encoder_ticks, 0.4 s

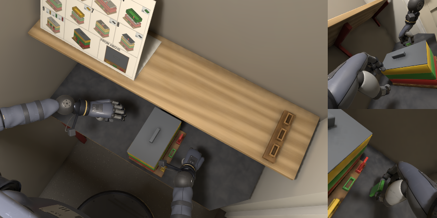R joints 5 15 -28 77 -7 -35 38, 508 -162 827, 10 6 -99, 99 0 10, 14, tips 15 26 124, 15 66 126, 7 44 70, -10 41 62, -21 40 56. L joints 18 51 -53 91 118 -22 -80, 470 169 954, 22 -34 -91, -49 77 -41, 37, tips 15 -21 124, 21 -73 125, 4 -73 125, -13 -73 122, -28 -75 109. Torso joints 930. Base. Camera 226 -166 2115, 31 16 -94, 51 -86 3
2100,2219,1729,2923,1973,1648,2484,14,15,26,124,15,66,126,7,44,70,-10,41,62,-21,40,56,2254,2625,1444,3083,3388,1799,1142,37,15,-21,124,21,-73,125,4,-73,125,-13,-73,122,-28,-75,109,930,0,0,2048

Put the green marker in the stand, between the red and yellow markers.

2098,2183,1733,2916,1932,1637,2495,0,15,30,124,16,61,124,7,44,67,-11,42,59,-21,41,54,2254,2625,1445,3082,3389,1798,1141,37,15,-21,124,21,-73,125,4,-73,125,-13,-73,122,-28,-75,109,930,0,0,2048
